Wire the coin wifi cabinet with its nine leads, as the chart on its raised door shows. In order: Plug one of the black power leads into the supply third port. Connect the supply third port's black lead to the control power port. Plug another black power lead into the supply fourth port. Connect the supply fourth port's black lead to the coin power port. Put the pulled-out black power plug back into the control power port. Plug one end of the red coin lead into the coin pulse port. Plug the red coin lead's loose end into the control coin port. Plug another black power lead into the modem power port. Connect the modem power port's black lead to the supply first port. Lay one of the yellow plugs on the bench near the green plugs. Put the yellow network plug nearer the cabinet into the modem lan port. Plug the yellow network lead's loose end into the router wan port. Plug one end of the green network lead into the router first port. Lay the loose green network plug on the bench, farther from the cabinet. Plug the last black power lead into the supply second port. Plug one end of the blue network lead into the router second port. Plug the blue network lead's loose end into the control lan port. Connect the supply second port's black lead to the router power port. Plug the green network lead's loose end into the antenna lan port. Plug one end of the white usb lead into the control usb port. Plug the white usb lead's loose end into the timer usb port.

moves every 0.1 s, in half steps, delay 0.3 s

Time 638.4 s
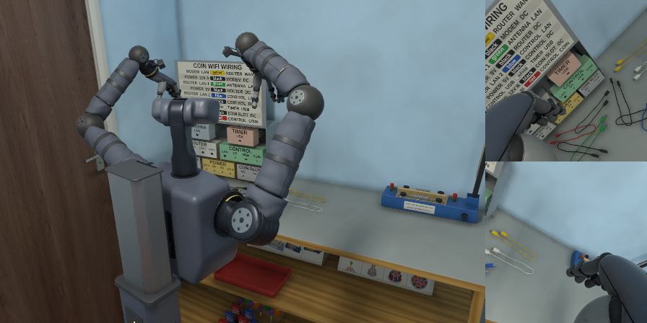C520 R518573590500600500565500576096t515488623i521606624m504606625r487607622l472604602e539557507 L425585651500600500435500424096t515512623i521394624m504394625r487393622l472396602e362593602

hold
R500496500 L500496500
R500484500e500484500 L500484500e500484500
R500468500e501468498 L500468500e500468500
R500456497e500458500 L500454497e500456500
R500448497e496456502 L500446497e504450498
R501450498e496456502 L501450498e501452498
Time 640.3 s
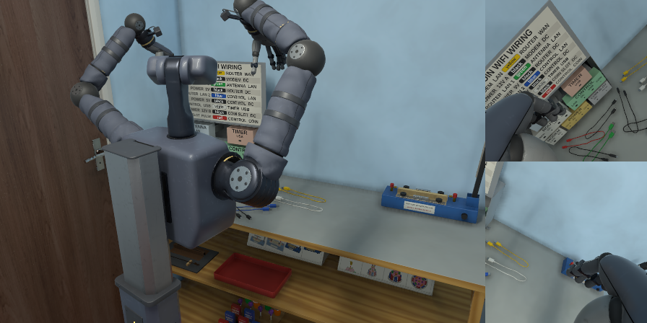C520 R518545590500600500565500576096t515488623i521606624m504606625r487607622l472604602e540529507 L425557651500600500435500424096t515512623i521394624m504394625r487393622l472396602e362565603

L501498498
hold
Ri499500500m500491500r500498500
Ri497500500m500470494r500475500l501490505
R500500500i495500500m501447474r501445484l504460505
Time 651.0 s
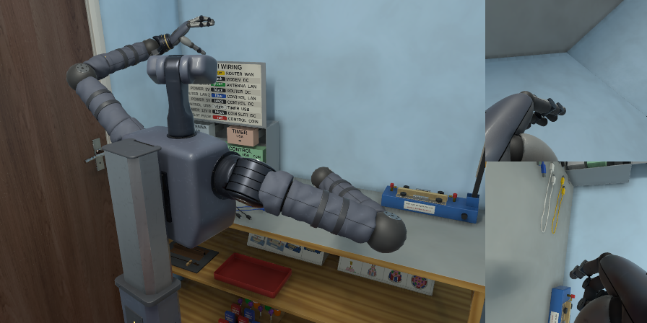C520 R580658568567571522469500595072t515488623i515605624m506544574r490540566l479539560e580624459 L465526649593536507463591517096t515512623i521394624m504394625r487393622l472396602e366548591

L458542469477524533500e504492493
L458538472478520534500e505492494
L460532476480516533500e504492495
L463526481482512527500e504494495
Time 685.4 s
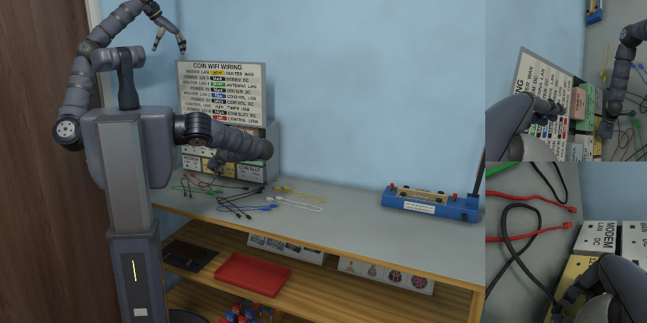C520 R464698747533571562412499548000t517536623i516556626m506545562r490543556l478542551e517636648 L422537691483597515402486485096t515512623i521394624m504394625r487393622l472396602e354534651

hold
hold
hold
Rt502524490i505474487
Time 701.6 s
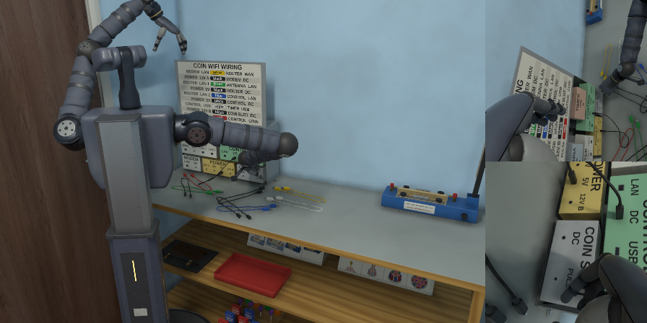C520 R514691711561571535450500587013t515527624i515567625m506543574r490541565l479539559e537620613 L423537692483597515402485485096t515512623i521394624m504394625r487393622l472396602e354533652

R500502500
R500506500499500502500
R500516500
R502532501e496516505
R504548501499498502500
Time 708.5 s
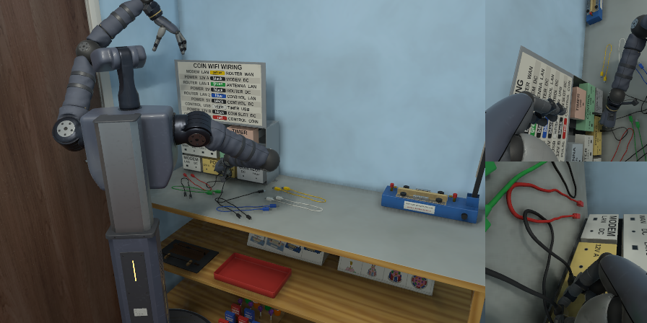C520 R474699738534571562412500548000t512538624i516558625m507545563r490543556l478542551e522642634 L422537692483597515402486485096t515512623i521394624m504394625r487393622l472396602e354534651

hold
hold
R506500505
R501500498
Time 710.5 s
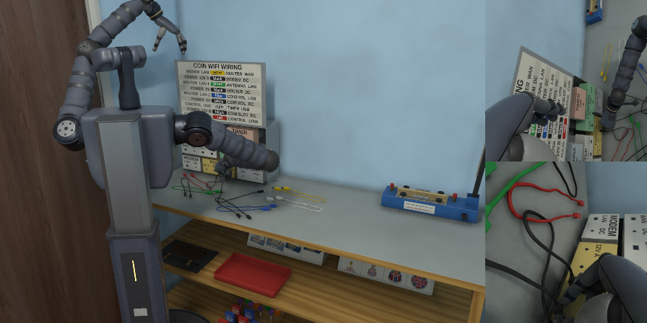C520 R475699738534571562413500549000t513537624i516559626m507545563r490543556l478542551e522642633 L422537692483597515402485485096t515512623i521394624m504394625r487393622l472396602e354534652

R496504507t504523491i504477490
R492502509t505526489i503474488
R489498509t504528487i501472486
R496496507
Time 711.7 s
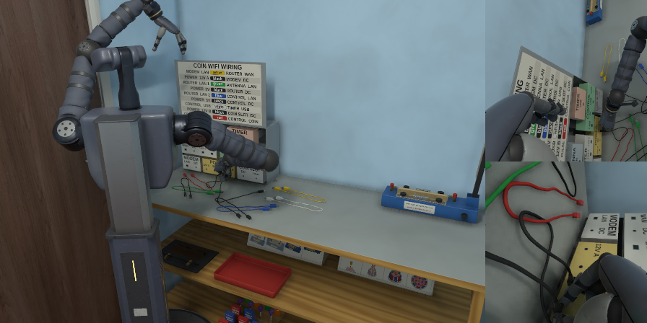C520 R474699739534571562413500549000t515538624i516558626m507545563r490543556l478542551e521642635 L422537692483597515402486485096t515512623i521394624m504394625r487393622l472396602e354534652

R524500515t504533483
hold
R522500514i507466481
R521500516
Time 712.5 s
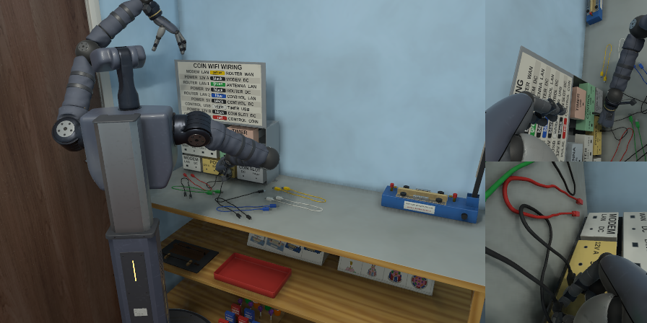C520 R475698740533571562412500548000t516538624i516558626m507545563r490543556l478542551e522641635 L422537691483597515402486485096t515512623i521394624m504394625r487393622l472396602e354534651

R516506512
R518504510
hold
R510504506
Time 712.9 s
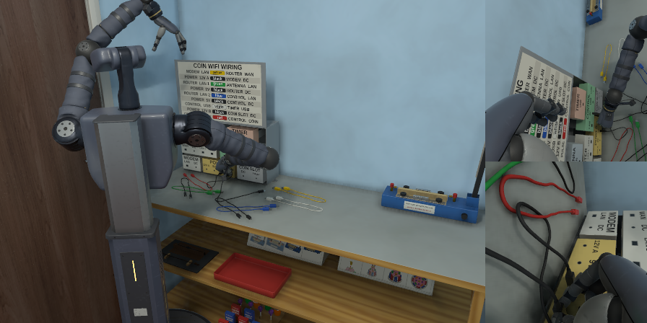C520 R476698740533571562412499548000t516538624i516558625m507545563r490543556l478542551e522641636 L422537691483597515402486485096t515512623i521394624m504394625r487393622l472396602e354534652

R504504501
R502504501
hold
hold
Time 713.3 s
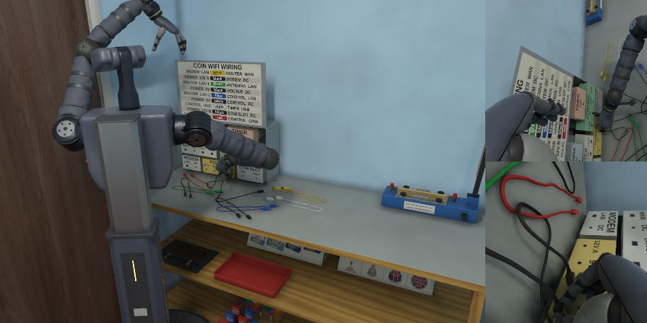C520 R476698740534571562413500548000t515538624i516558625m507545563r490543556l478542551e522641635 L422537692483597515402486485096t515512623i521394624m504394625r487393622l472396602e354534652

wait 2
Rt504529486i506470485m500500501r500500501l500500501
Rt502513495i503486494m500500504r500499502l501498502
Rt500495499i500503499m500499509r500498505l501498504
Rt500490500i499508500m500499509r500498509l501498507
Rt500488500i498508500r500499507
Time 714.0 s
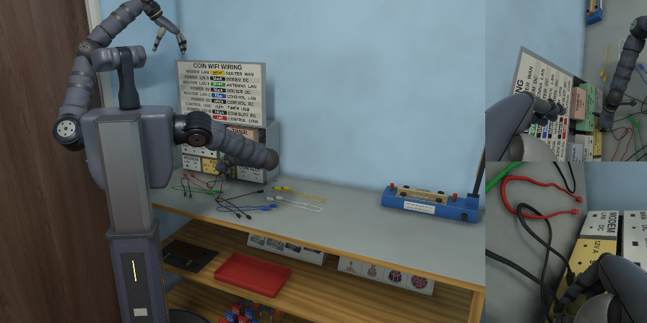C520 R476698740534571562413500549000t515538624i516558626m507545563r490543556l478542551e521641635 L422537692483597515402485485096t515512623i521394624m504394625r487393622l472396602e354534652

Rt500489501i498507500m500500503
Rt500493501i499502500r500500502l500500502
hold
R497496495t501498500
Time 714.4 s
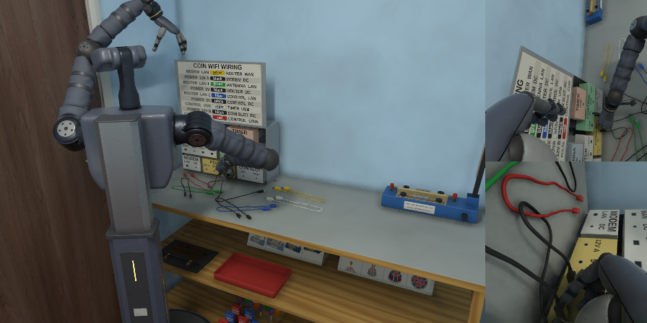C520 R476699740535571562413500549012t515528624i515566625m507544573r490540565l479539558e521641635 L423537692483597515402485485096t515512623i521394624m504394625r487393622l472396602e354534652

R494488489t501500500i500499500
R487472473500506500500t501501500
R481450452500514500500t500502500
R491434437500524500500t500503500
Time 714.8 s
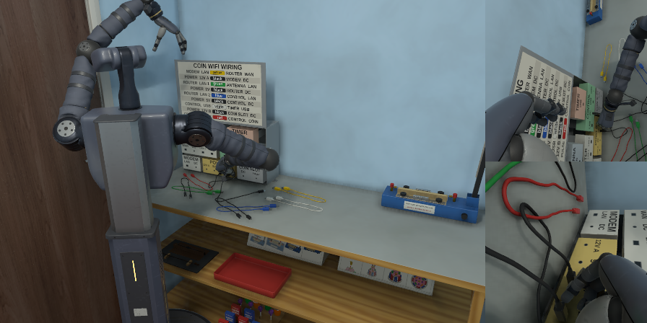C520 R476698740535571562413500549017t515523624i515567625m507544574r490540566l479539559e522641635 L422537692483597515402485485096t515512623i521394624m504394625r487393622l472396602e354534652

R515426431500530500500
R544430435500534500500t499502500
R567440441500534500500t499501500e540446460
R583462445498534499500e541436459
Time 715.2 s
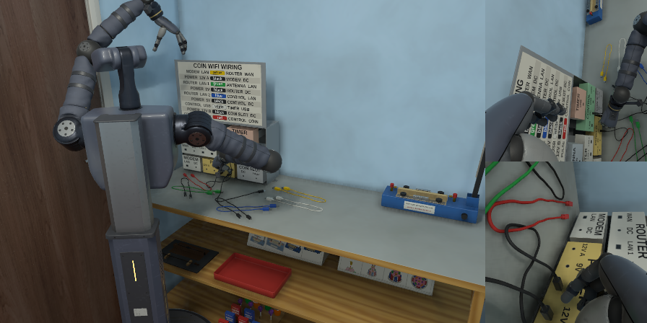C520 R474687729542571557420500559014t516526624i515567625m507544574r490540566l479539560e526640627 L422537692483597515402485485096t515512623i521394624m504394625r487393622l472396602e354534652

R592484443498536499500
R594506441498536499500t500493502
R592528443498534499500t499490502
R585548452498534499500t499486503
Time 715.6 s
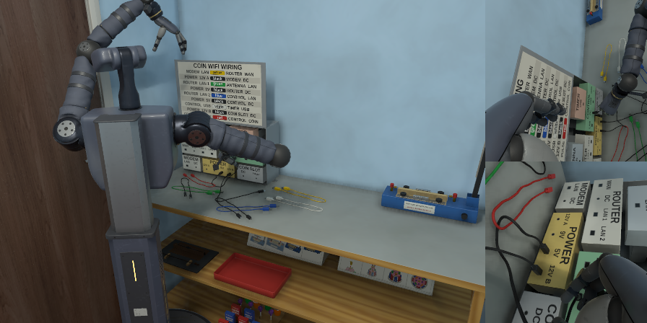C520 R489676716554571545436500577006t515534623i515567625m507544574r490540566l479539560e534628617 L422537692483597515402485485096t515512623i521394624m504394625r487393622l472396602e354534651

R577564461498532499500t499482504i500498500
R556560472498526499500t499479504
R532546485500518500500t499483502
R507524498t500499500
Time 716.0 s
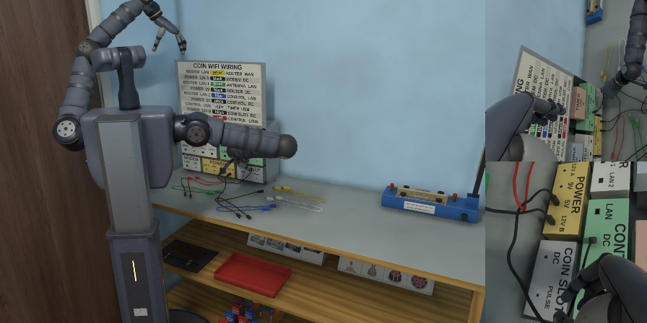C520 R508684705564571529459500591006t515534623i515567625m507544574r490540566l479539560e537621611 L422537692483597515402486485096t515512623i521394624m504394625r487393622l472396602e354534651

R497510503t500506499
Rt500508499
R497500500t500505499 L497500500
hold
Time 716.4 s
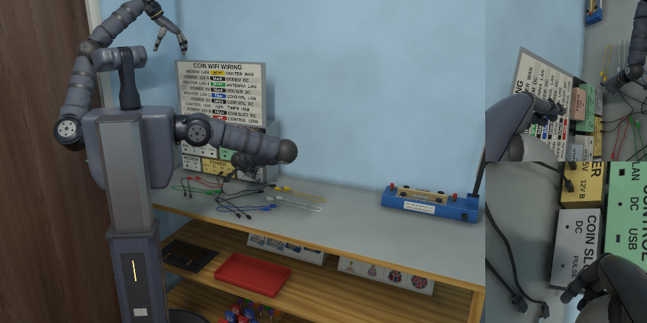C520 R512691702566571523467500594019t515521625i515566626m507544574r490540566l479539560e536625610 L423537692483597515402485485096t515512623i521394624m504394625r487393622l472396602e354534651

R501504498
R503510500
R502526501
R502542501501498498500
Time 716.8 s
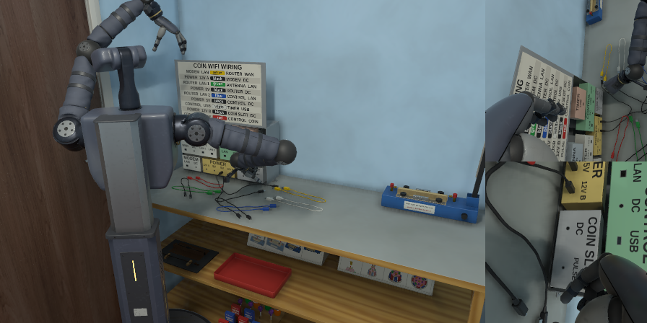C520 R512691703566571523467500594013t515527624i515566626m507544574r490540566l479539560e535626610 L423537692483597515402485485096t515512623i521394624m504394625r487393622l472396602e354534651

R503552500501496498500
R504550498
R503540500500498500500
R502528501500498500500
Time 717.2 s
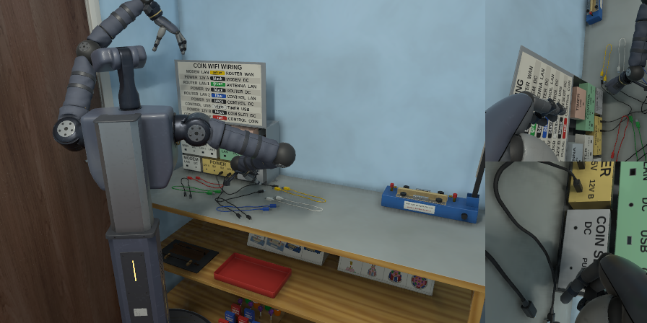C520 R512697703567570524466500594013t515527624i515566626m507544574r490540566l479539560e534631610 L422537692483597515402485485096t515512623i521394624m504394625r487393622l472396602e354534651

R502516501
R502508501
R500504500
hold
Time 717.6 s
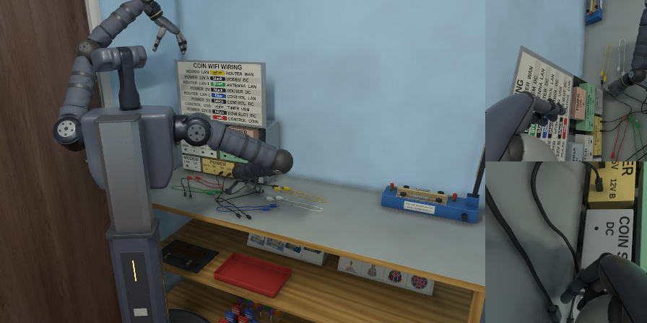C520 R513705703566570525464500593013t515527624i515566626m507544574r490540566l479539560e532635609 L422537692483597515402485485096t515512623i521394624m504394625r487393622l472396602e354534651

hold
Ri500499500
R500500500t500504500i500495500
R502500501500502500500
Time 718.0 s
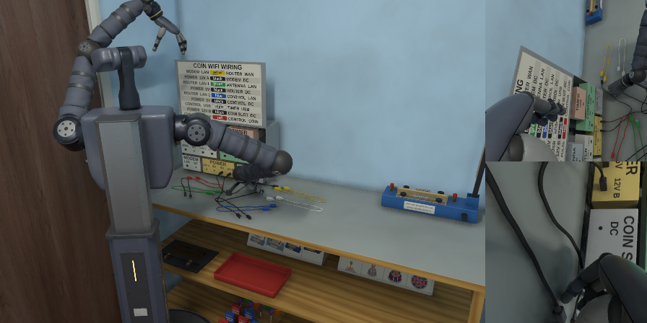C520 R513706703566570525464500593012t515527624i515566626m507544574r490540566l479539560e532635609 L422537692483597515402485485096t515512623i521394624m504394625r487393622l472396602e354534651

Rt500504500i501494500
R500500500500502500500t500504500i501494500
Rt500504500i501494500
Rt500504500i501493500
R500502500t500502500i500495500
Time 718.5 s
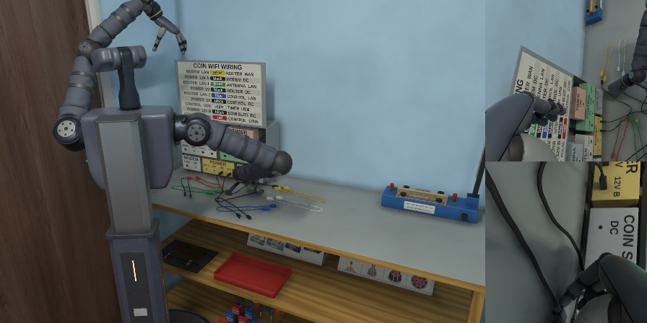C520 R514706703567570525465500594005t515532624i516560626m507544574r490540566l479539560e531636609 L422537692483597515402485485096t515512623i521394624m504394625r487393622l472396602e354534651

R500500500t501510497i502488496m499500499r500500499l500500499
R500492500t502520492i504479490m500500497r500500497l501500497
R500480500t503525490i505476488
R499452502500494500500t502516494i502484493m500500497r500500497l501501497
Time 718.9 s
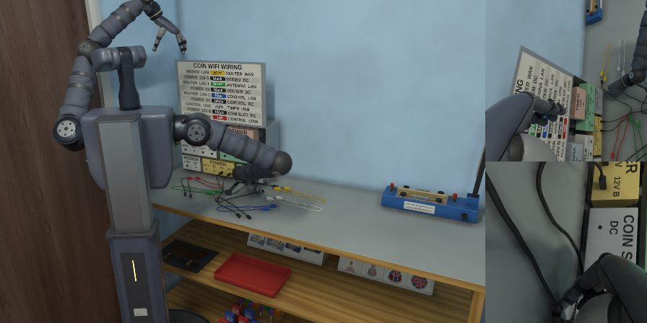C520 R513706703567570525466500594002t515533625i516556627m506544574r490540566l479539559e531636609 L422537692483597515402485485096t515512623i521394624m504394625r487393622l472396602e354534651

R493430502497486500500t502512496i501488495m500500497r500500497l501500497
R479414509496474502500m500500497l500500498
R461414517496466502500m500500497r500500497l500500498
R441428525497462503500t503515495i503484494m500500497l500500498 L500500500
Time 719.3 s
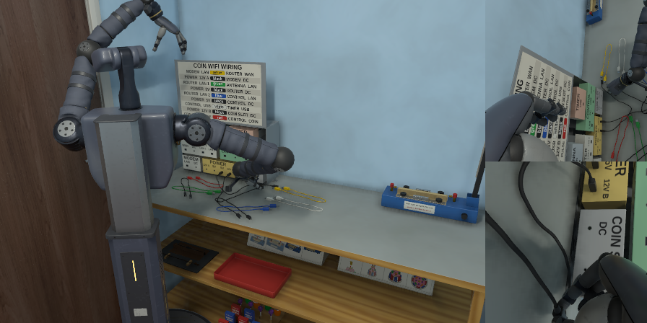C520 R513697703565571527461501592000t514534624i516556626m506544570r490540562l479540556e535628610 L422537692483597515402485485096t515512623i521394624m504394625r487393622l472396602e354534652

R426452531497460503500t503518494i503482492m500500497r500501497l500501498
R419490535499460502500t503515495i503485494m500500497l500501498
R422526538500460500500t503517494i504482493m500500497r500501498
R441554547503460500500t503520492i504480491m500501498l500501499
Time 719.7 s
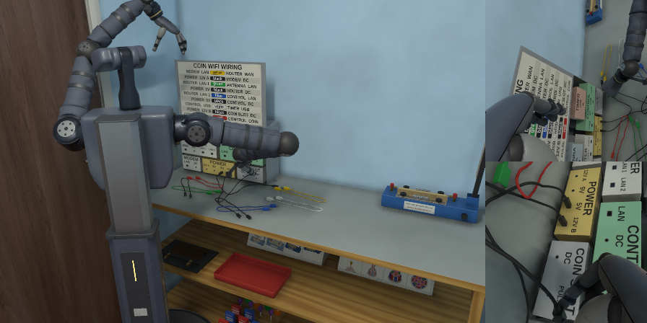C520 R501682709555572542438502578000t515535624i516556626m507544566r490540559l479540553e538618612 L422537692483597515402485485096t515512623i521394624m504394625r487393622l472396602e354534652

R464564554506462500500t503523491i502477489r499501499
R491558550504470501500t505525490i501474487l500501499
R512544545504478501500t507526489i505473487r500501499
R518526531i505474487r500501499
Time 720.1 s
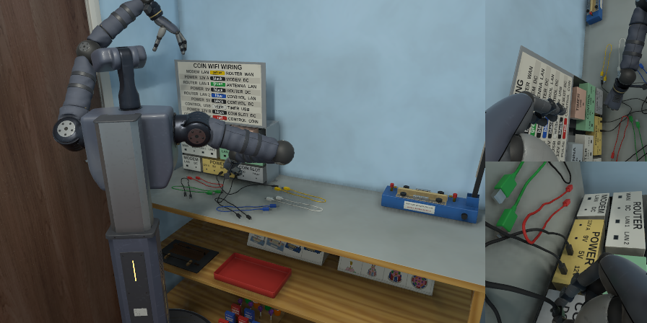C520 R487691719541571557418502557000t513535624i517556626m507545563r490541557l478541551e533631618 L422537692483597515402485485096t515512623i521394624m504394625r487393622l472396602e354534651

R511514515
R503506505t505523491i504477489r500501499
Rt504515495i503485494m500500499
Rt503511496i502488495
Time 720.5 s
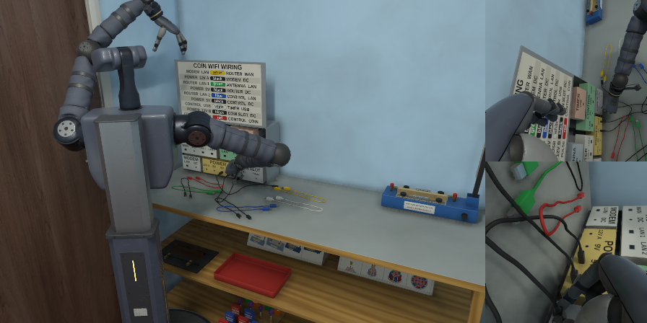C520 R489698726535571562413500549000t515535624i516556625m507545563r490542556l478542551e531632622 L423537692483597515402485485096t515512623i521394624m504394625r487393622l472396602e354534651

hold
hold
R506500508500498500500
R510500516
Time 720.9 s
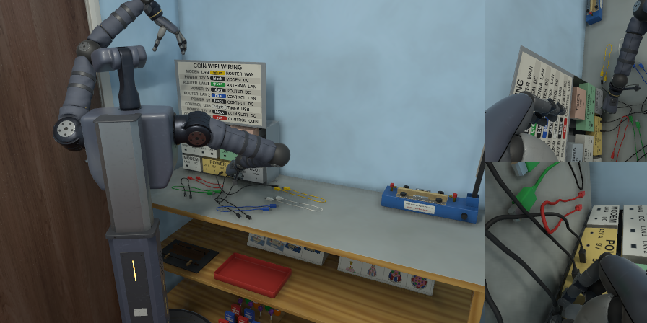C520 R489698727535571562413500549001t516534624i517556625m507545562r490543556l478542551e531633623 L422537692483597515402485485096t515512623i521394624m504394625r487393622l472396602e354534651

R508498515
R500500506
R499498504
R496500505
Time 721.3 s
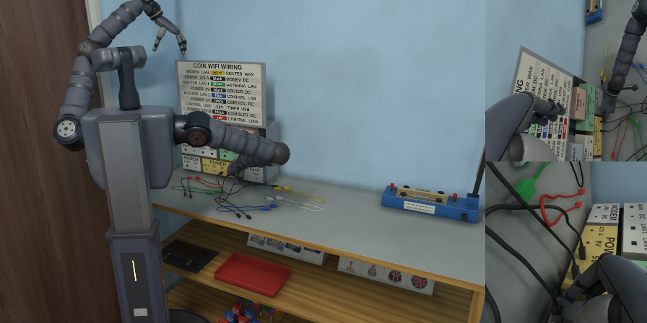C520 R490698729534571562412500548001t516534624i517556625m507545562r490543556l478542551e531632625 L422537692483597515402485485096t515512623i521394624m504394625r487393622l472396602e354534651

R500502503
R507504498t500512497
R511502496t500514496i502487495
R513498498t500516495i502484494
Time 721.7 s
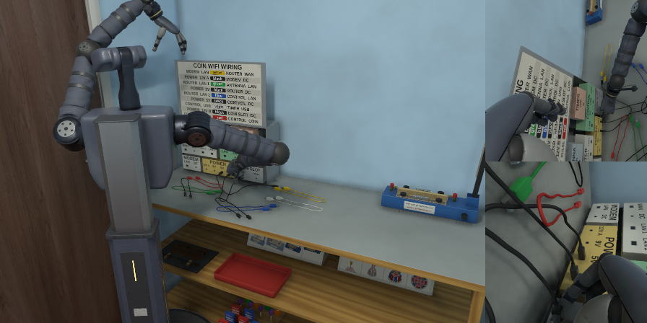C520 R490698729534571562413500548001t517534624i517556625m507545562r490543556l478542551e530632625 L422537692483597515402485485096t515512623i521394624m504394625r487393622l472396602e354534651

R507496501t501519493i503481492
R500496506t503522492i504479491
R502500507t504525490i505476489
R505502507t504527488i505474487
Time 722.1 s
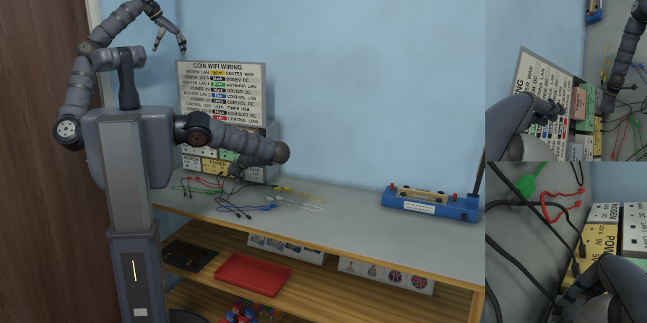C520 R491698729534571562412500548001t515534624i516556625m507545562r490543556l478542551e531631624 L422537692483597515402485485096t515512623i521394624m504394625r487393622l472396602e354534651

hold
hold
Rt503526489
hold
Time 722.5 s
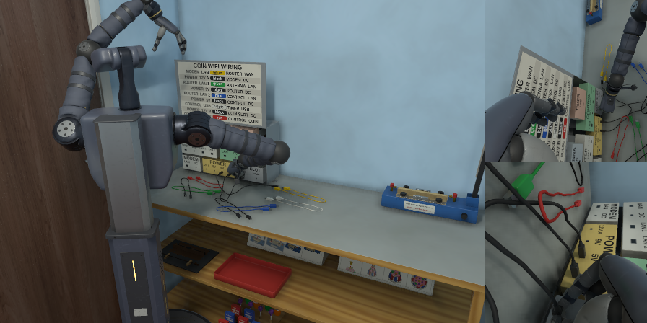C520 R491698729534571562412500548000t516535624i516556625m507545562r490543556l478542551e531631625 L422537692483597515402486485096t515512623i521394624m504394625r487393622l472396602e354534651

R506502505t503529487i506471485
R508502509t503532485i506469483
R511500515t504532484i507468482
R515500516
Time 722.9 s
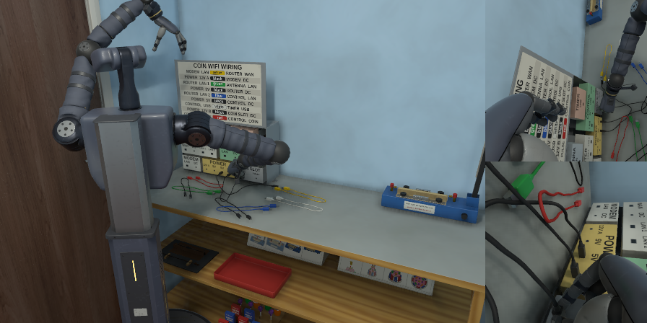C520 R491698729534571562412500548000t516535624i516556625m507545562r490543556l478542551e531631625 L422537692483597515402486485096t515512623i521394624m504394625r487393622l472396602e354534651

R518502516
R521502516
hold
R517500514
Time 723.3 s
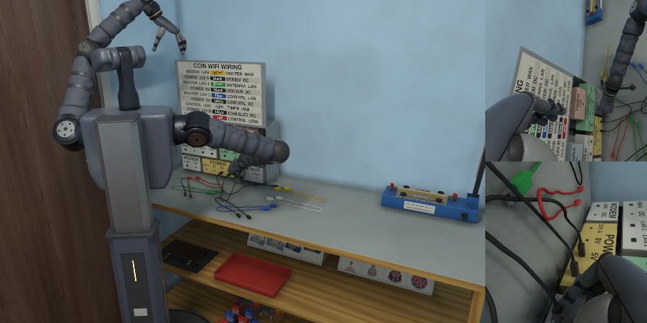C520 R492698730534571562412500548000t517536624i516556625m507545562r490543556l478542551e531630626 L422537691483597515402486485096t515512623i521394624m504394625r487393622l472396602e354534651

R512502513
R509502514
hold
R514502512
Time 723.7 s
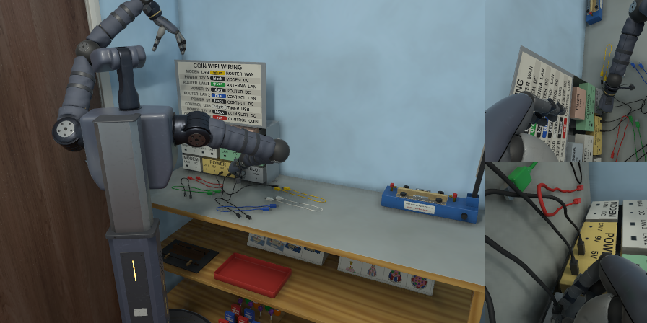C520 R492698731533571562412500548000t517536623i516556625m507545562r490543556l478542551e531630627 L422537692483597515402486485096t515512623i521394624m504394625r487393622l472396602e354534651

hold
R516502512
R516502509
R509500505
R502500501
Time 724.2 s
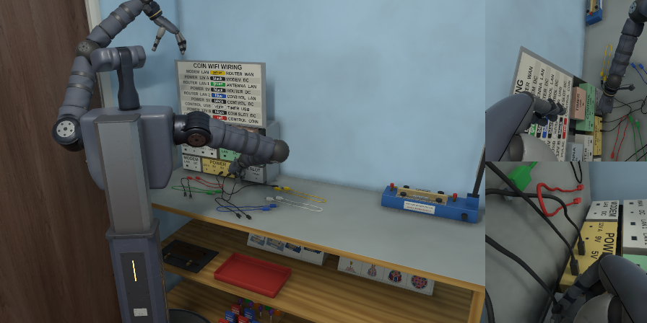C520 R492698731534571562412500548000t517536623i516556625m507545562r490543556l478542551e531630627 L422537691483597515402486485096t515512623i521394624m504394625r487393622l472396602e354534652

R500500500
R502500501
hold
hold
